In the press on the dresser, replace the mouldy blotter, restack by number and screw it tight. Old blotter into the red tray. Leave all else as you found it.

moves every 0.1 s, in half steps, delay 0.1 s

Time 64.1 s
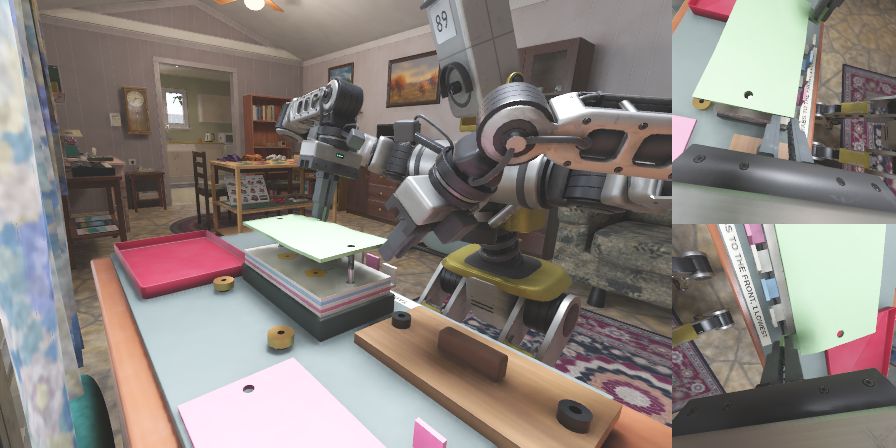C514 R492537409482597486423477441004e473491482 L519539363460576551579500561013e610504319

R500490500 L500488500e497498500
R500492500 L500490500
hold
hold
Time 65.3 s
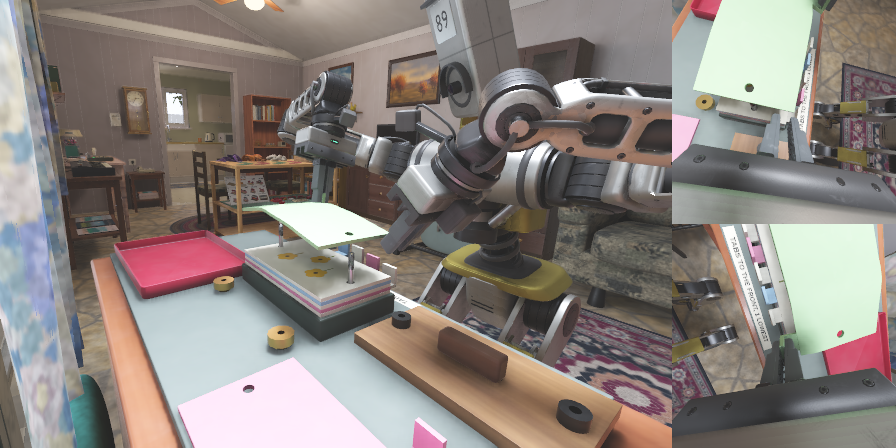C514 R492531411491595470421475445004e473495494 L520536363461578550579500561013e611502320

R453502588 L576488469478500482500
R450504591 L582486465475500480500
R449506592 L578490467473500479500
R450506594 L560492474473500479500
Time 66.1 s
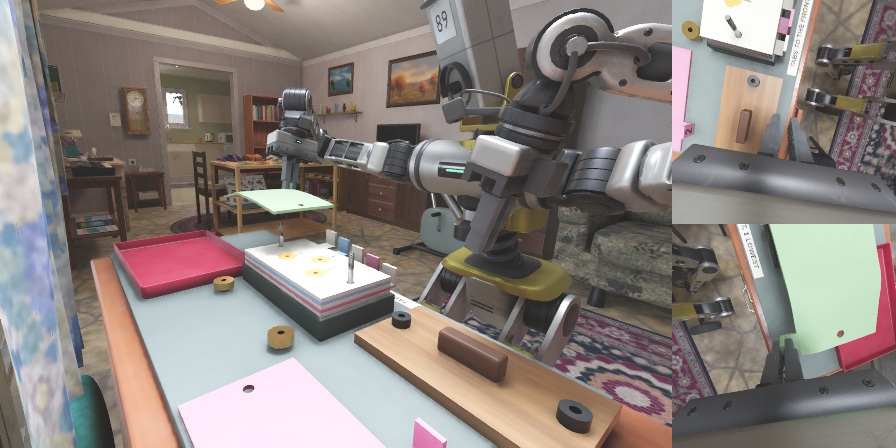C514 R471532450494594467420475445004e489510532 L544533352485597519579500561013e620496322

R456532580 L519500489477500481500
R471564551 L513498493483500486500
R487590523 L509498495489500491500
R495596506503500500500
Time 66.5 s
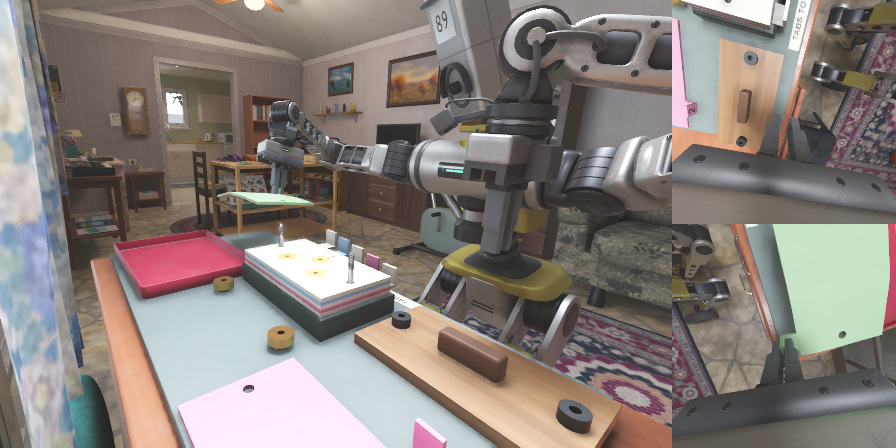C514 R462540466494594467420476445004e499515542 L548532349498600502579500561013e615491323

R499584502507500501500
R500554500520498498500
R500524500529498495500
R499512502533498494500
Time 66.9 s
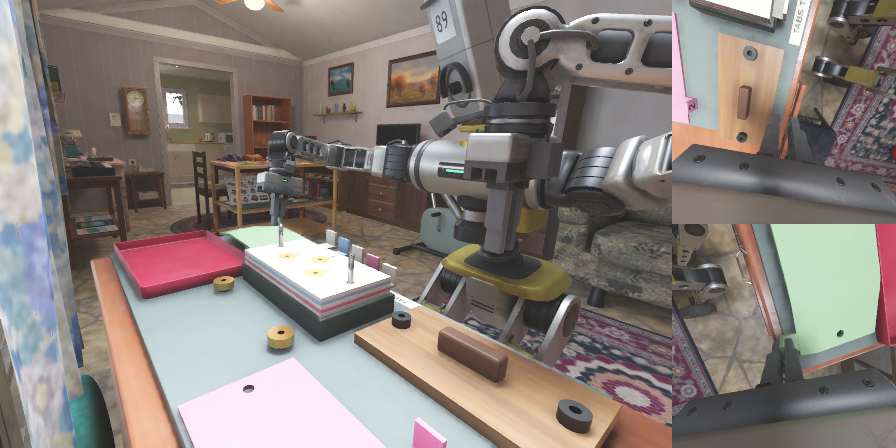C514 R462558467495596474420480443004e500516543 L548532349500600500579500561013e614490323

R499508504532498495500
R500506503527498496500
R500504500515498497500
R500502500507498498500
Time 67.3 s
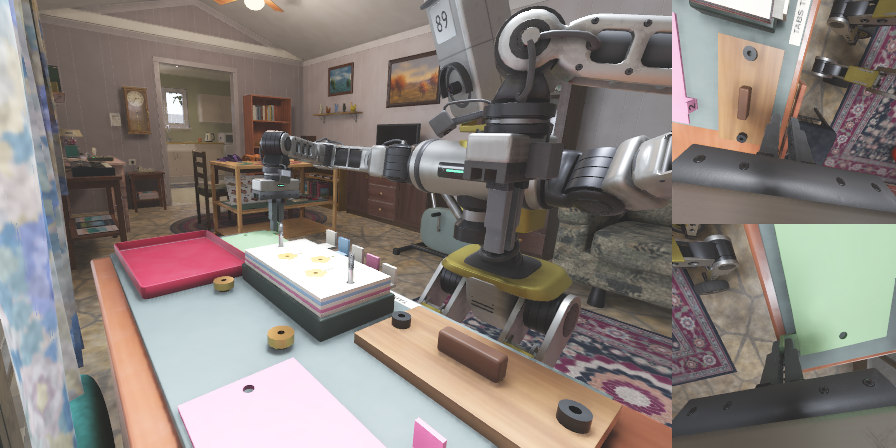C514 R462560468499600497421497439004e491515535 L548532349500600500579500561013e614491323

R499500502503500500510
R500500500500500500508
hold
hold
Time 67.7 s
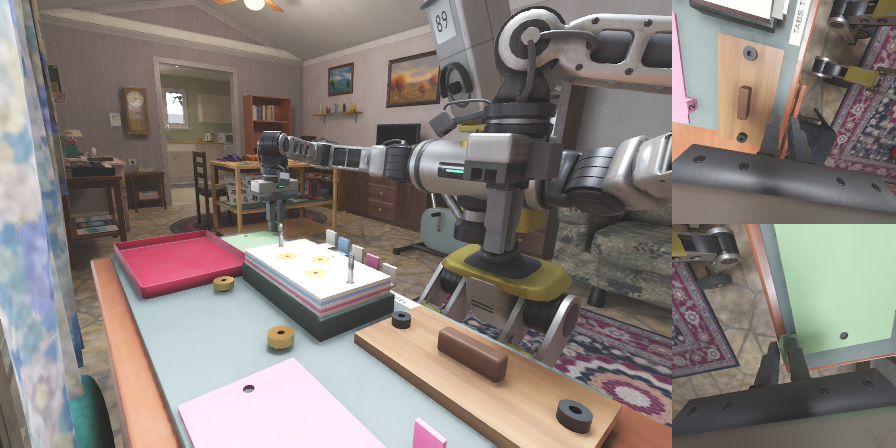C514 R462560468500600500421500439012e489514534 L548532349500600500579500561013e614491323

hold
hold
R500484500
R500464500
R500436500e495484491
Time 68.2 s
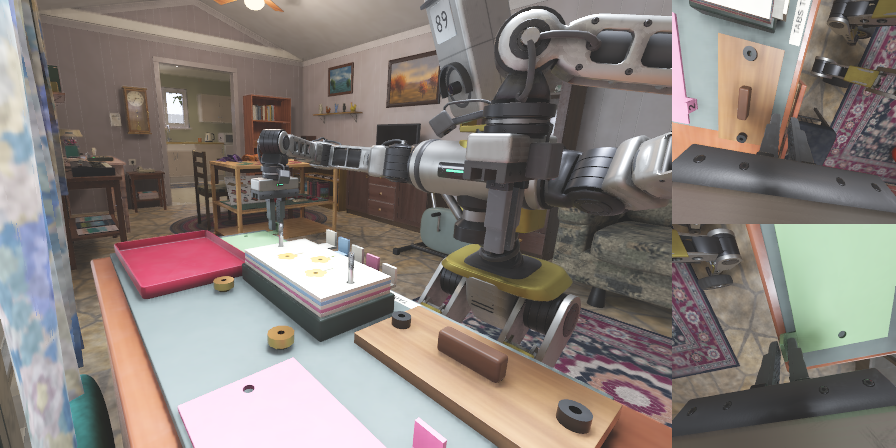C514 R462558468500600500421500439012e489514534 L548532349500600500579500561013e614491323

R500412497e490476484
R508402486
R518410468
R534440442
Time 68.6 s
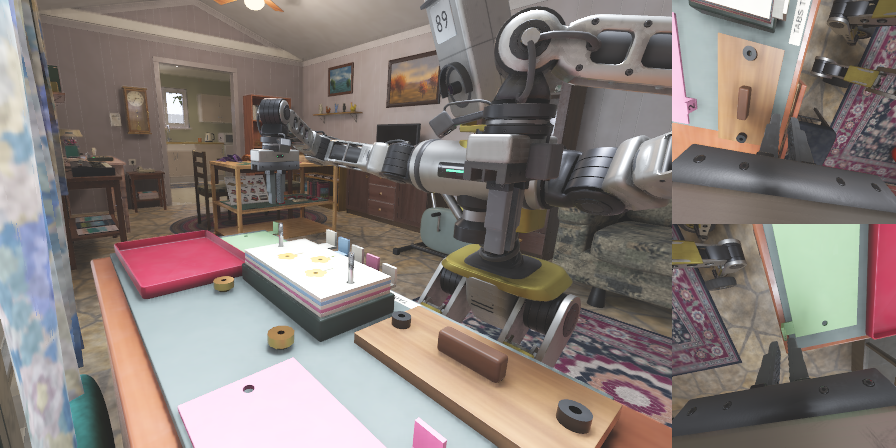C514 R463539465500600500421500439012e487510530 L548532349500600500579500561013e614491323

R545472421
R550490409
R552498406e466470424
R555502406e471468421
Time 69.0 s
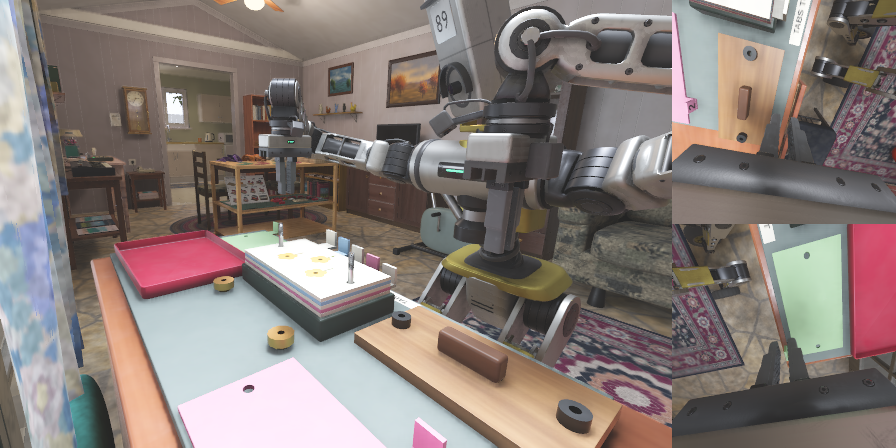C514 R472533448500600500421500439012e479504517 L548532349500600500579500561013e614490323

R554500407e475470416
R551500408e480472410
R551500408e487474405
R554500407e494476403
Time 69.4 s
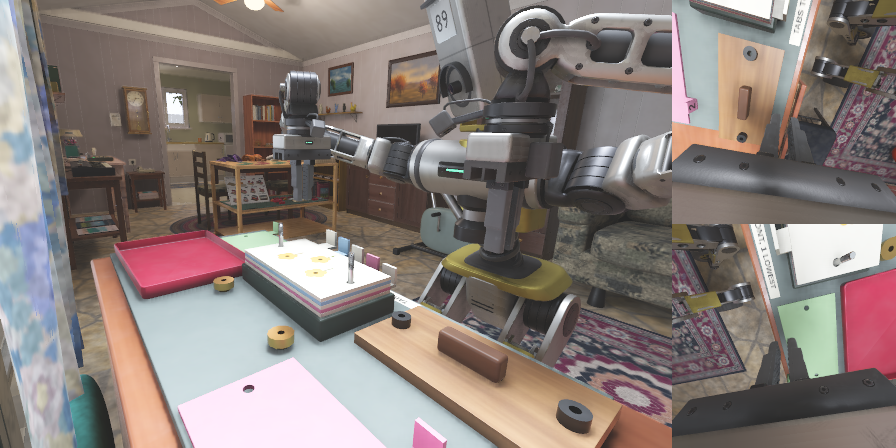C514 R484533427500600500421500439012e473497499 L548532349500600500579500561013e614490323

R554502407e499480402
R551508410e505486404
R545516418e510492413
R530524447
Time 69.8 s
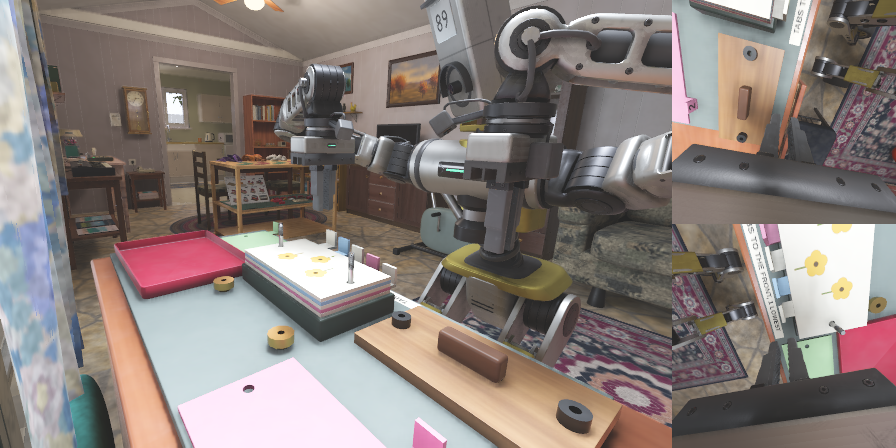C514 R495534407500600500421500439012e473493477 L548532349500600500579500561013e614490323

R513528474
R503518493
hold
R500500500
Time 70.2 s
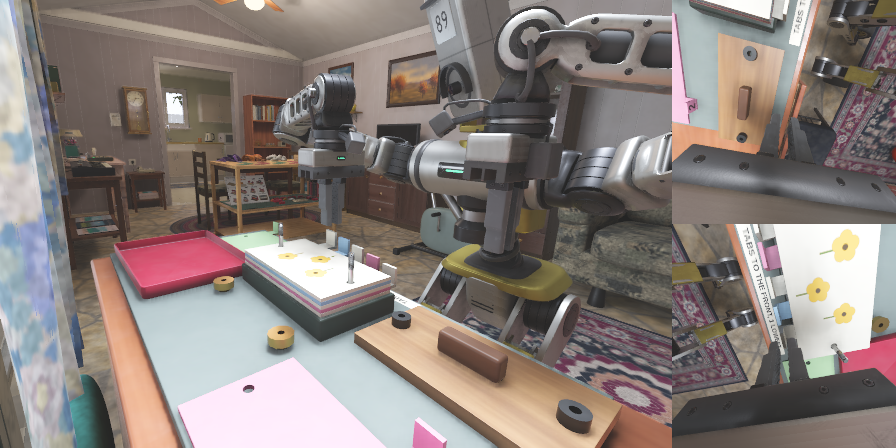C514 R498538402500600500421500439012e473494469 L548532349500600500579500561013e614491323

hold
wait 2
R500512500
R500522500
R500528500
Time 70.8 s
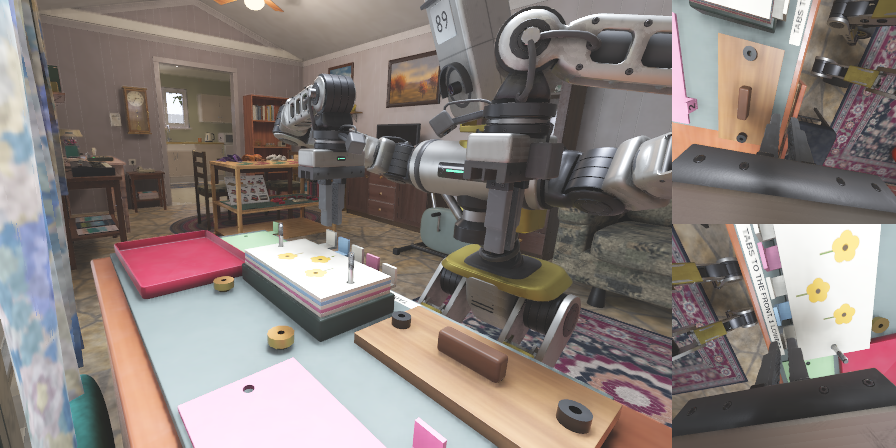C514 R498539402500600500421500439012e473494469 L548532349500600500579500561013e614491323

R500530500
R500530500
R500524500
R502512501
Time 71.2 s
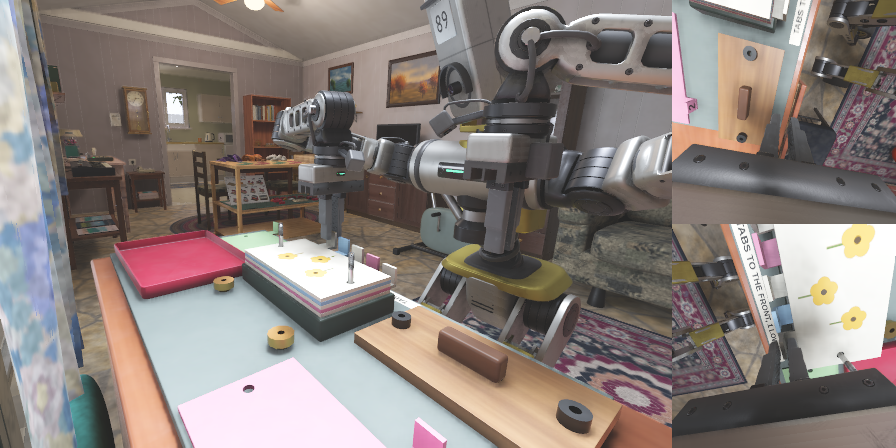C514 R498546402500600500421500439012e472497469 L548532349500600500579500561013e614491323

R500504500
hold
hold
R500498500500500500488
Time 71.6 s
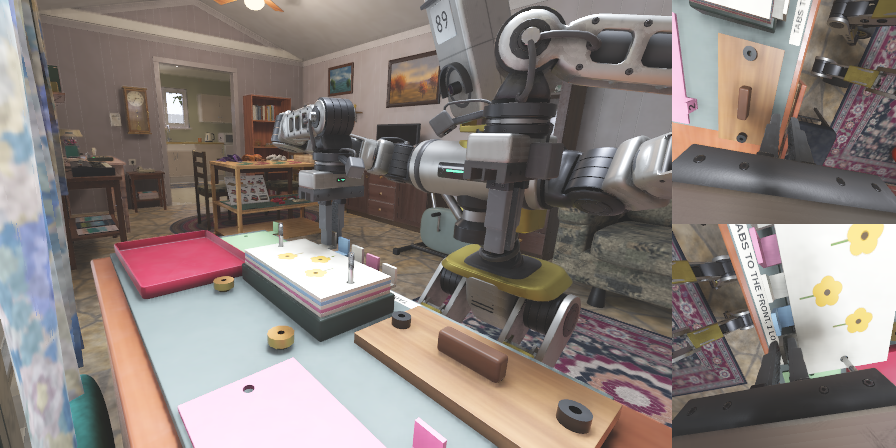C514 R498547402500600500421500439012e472498469 L548532349500600500579500561013e614491323

hold
hold
R500500500
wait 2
R500498500497500500500
R500496500493500502500
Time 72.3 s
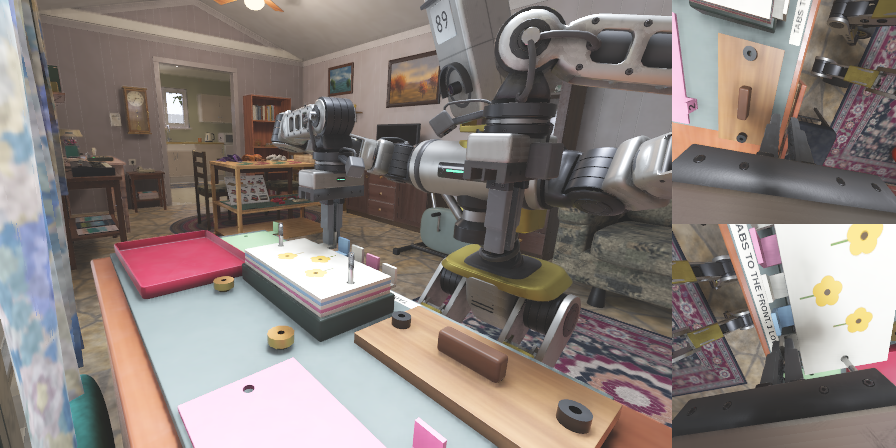C514 R498547402500600500421500439004e472498469 L548532349500600500579500561013e614491323

R500492500488500503500
R500490500483502502500
R498490499482502503500
R498490499485500503500
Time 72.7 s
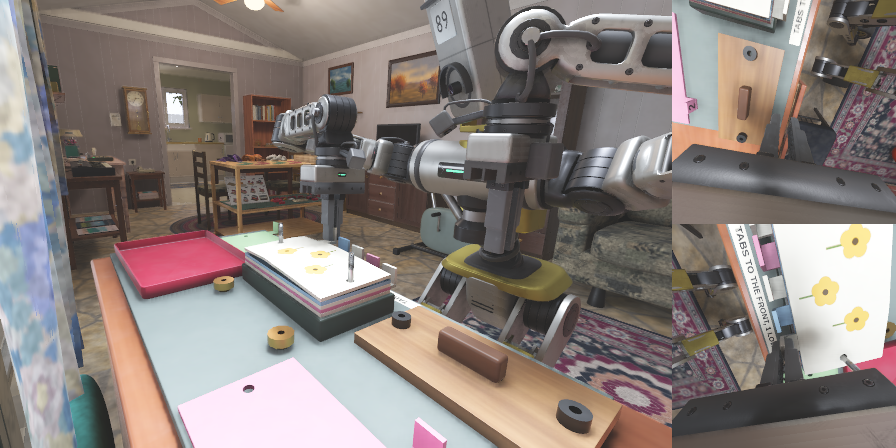C514 R498545402498599489420492440004e471498473 L548532349500600500579500561013e614491323

R500488500
R500488500497500500500
R500488500
R500490500
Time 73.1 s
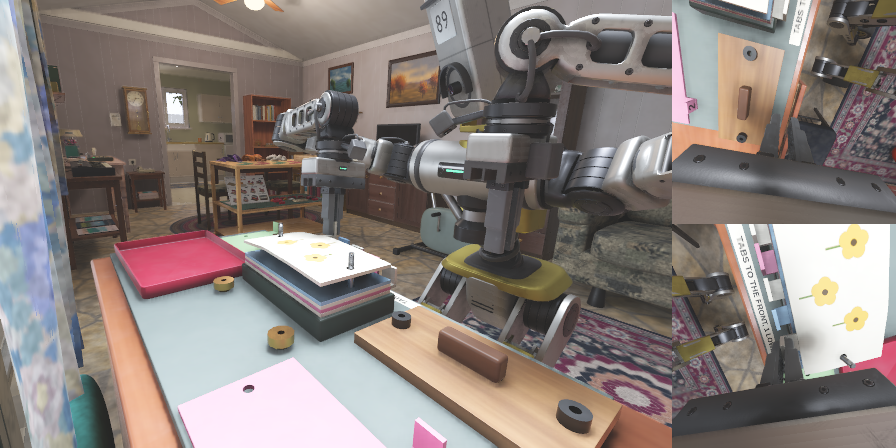C514 R498543402497599484421487440004e471498476 L548532349500600500579500561013e614491323

R500490500e502488504
R500488500
R500488500
R500490500
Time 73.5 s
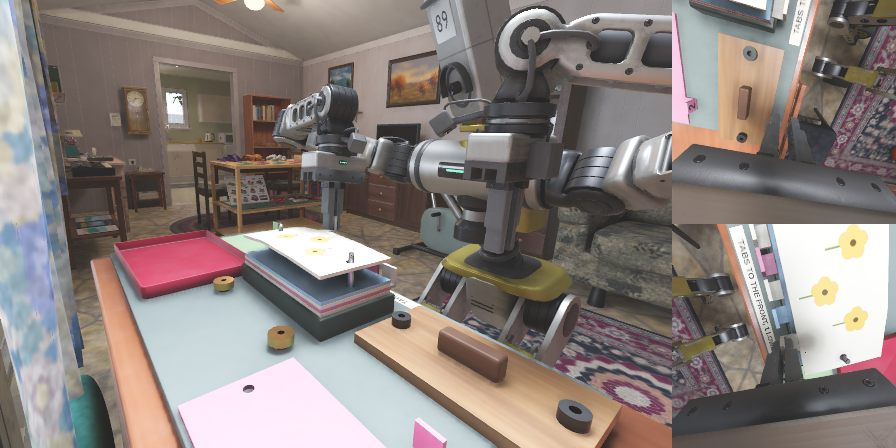C514 R498540402497599484421488440004e472496476 L548532349500600500579500561013e614490323

R500490500
R500488500
R500488500
R500488500
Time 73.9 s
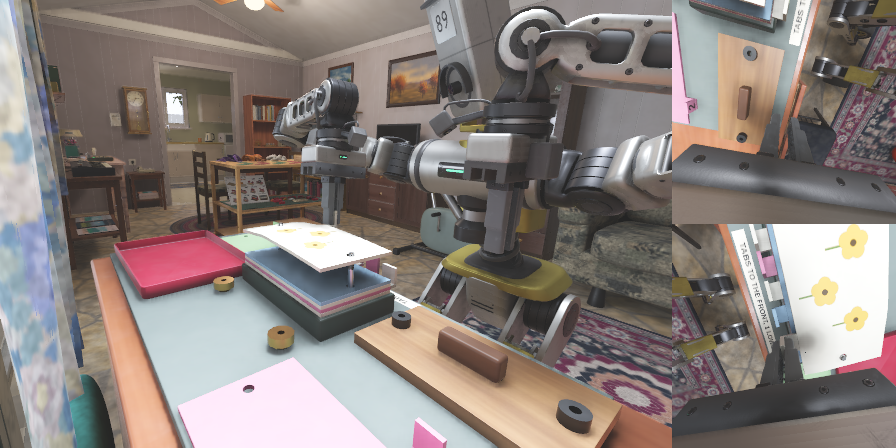C514 R498538402497599484421488440004e472495476 L548532349500600500579500561013e614490323

R500488500
R500488500
R500488500
R500490500
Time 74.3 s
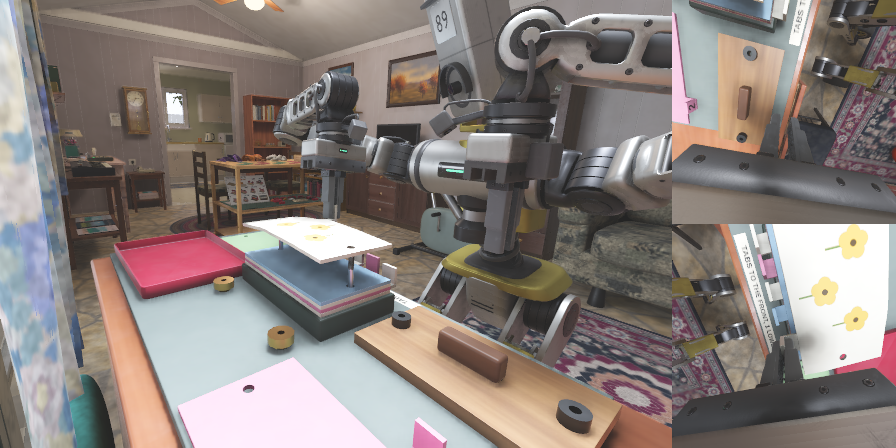C514 R498535402497599484421488440004e472494476 L548532349500600500579500561013e614490323

R500494500
hold
hold
hold
R499486504
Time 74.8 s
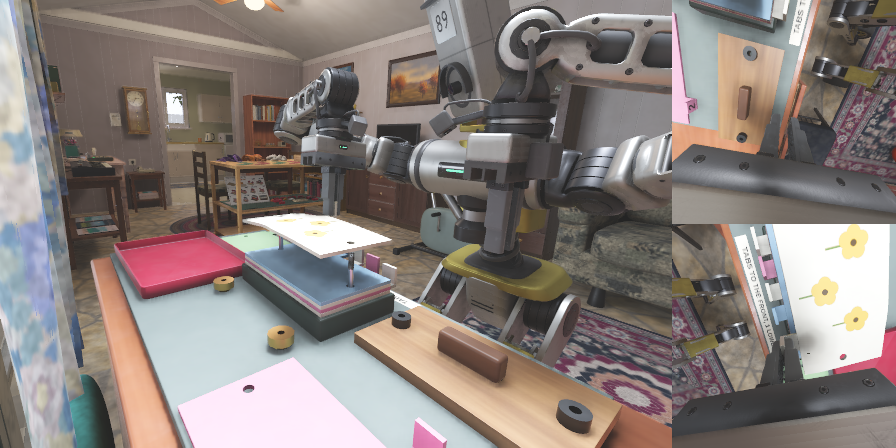C514 R498534402497599484421488440004e472493476 L548532349500600500579500561013e614490323

R493474515
R476480545
R460494576
R452502592498500499500
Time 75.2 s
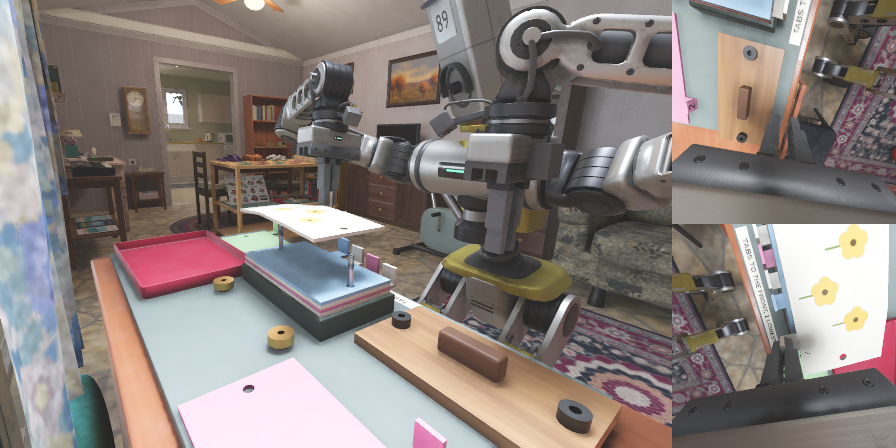C514 R495531409497599484421487440004e472493481 L548532349500600500579500561013e614490323

R449504595e509526607
R446504595e519524605
R446504595e525528600
R448504597
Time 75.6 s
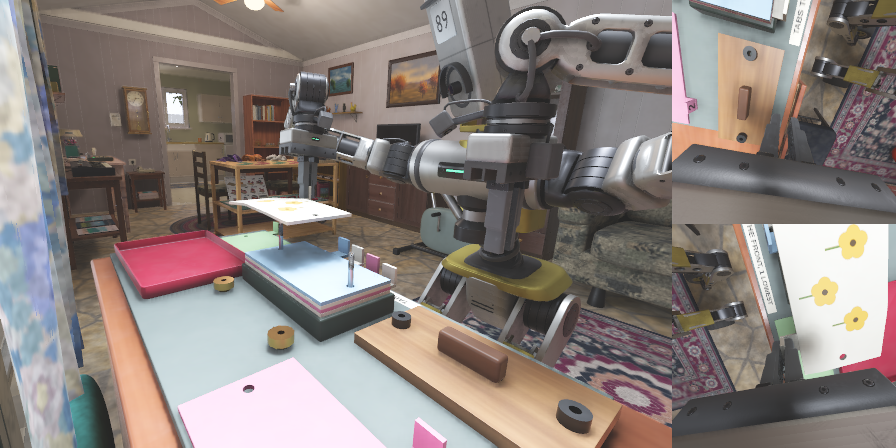C514 R483531430497598483421487440004e474499504 L548532349500600500579500561013e614491323

R449504595
R449506595
R450512591
R460540573
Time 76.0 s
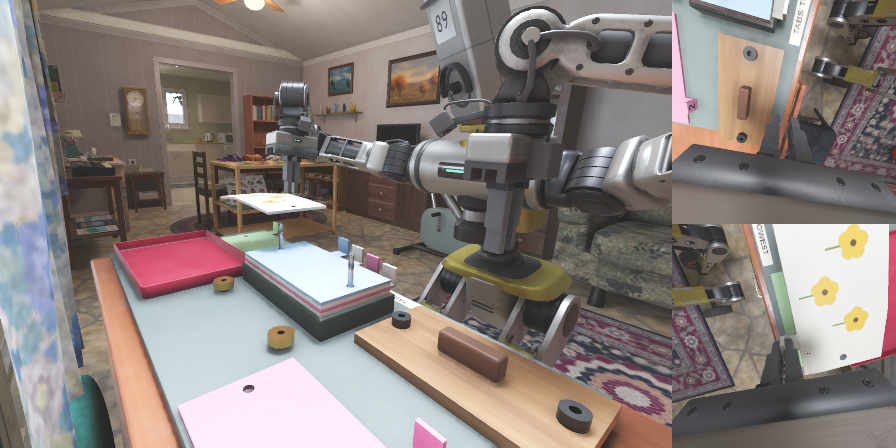C514 R472533451497598483421487440004e482506524 L548532349500600500579500561013e614491323

R471572551
R486594527
R495598509503500500500
R500574500514500498500
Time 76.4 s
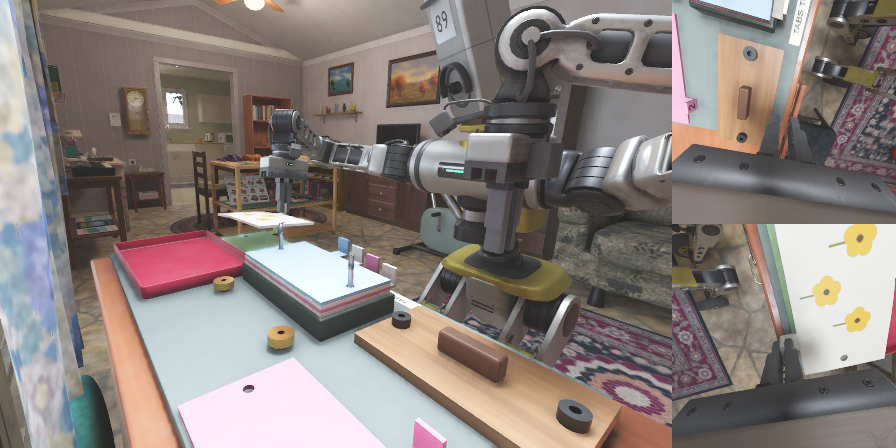C514 R467549460497599484421488440004e491513535 L548532349500600500579500561013e614491323

R500546500522500498500
R498524499522500498500
R500512500515500497500
R500504500508498499500
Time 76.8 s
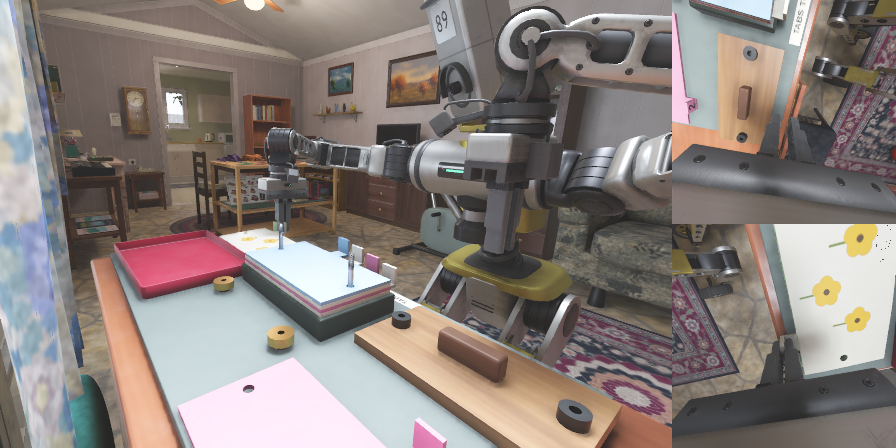C514 R467558460499600498421498439004e487514531 L548532349500600500579500561013e614491323

R500500500503500500510
R500500500500500500508
hold
hold
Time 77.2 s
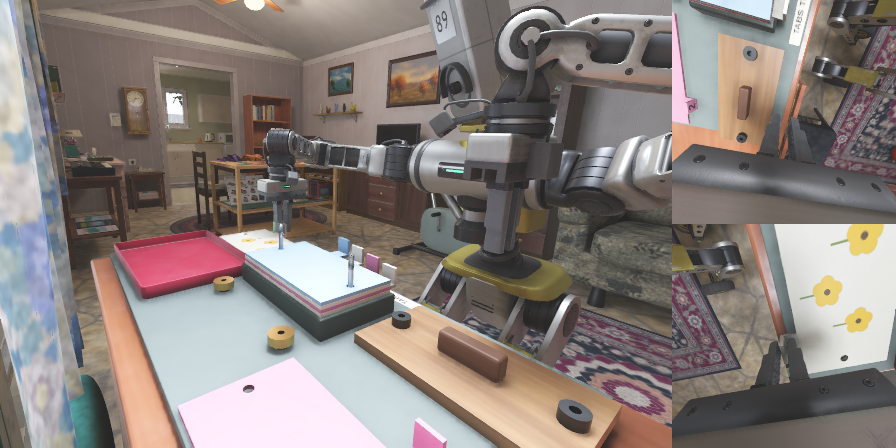C514 R467559461500600500421500439012e486514529 L548532349500600500579500561013e614491323

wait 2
R500484500
R500464500
R500434500e495482491
R501412496e490472484
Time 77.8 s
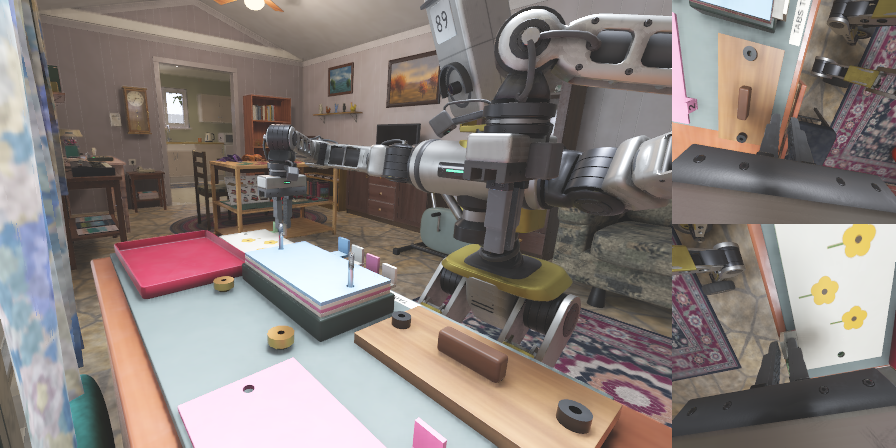C514 R467555461500600500421500439012e486513529 L548532349500600500579500561013e614491323

R511406480
R522416463
R536446439
R548476418
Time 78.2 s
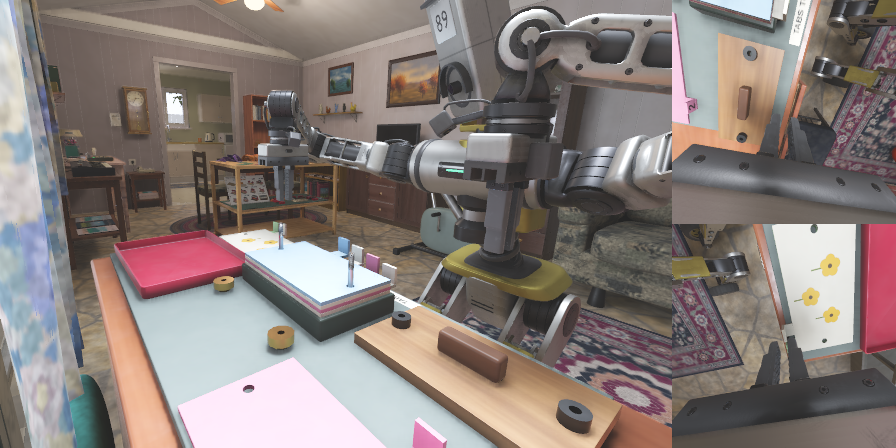C514 R469536456500600500421500439012e482507523 L548532349500600500579500561013e614490323

R552494406e467468420
R552500406e474466415
R551500408
R551500408
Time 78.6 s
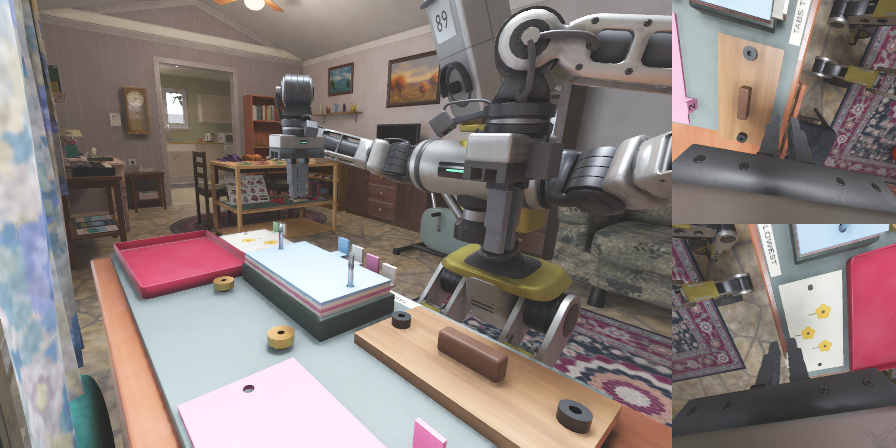C514 R480533437499600500421500439012e474499506 L548532349500600500579500561013e614490323

R554500407
R554500407
R554502407e506478400
R551504408e514478403
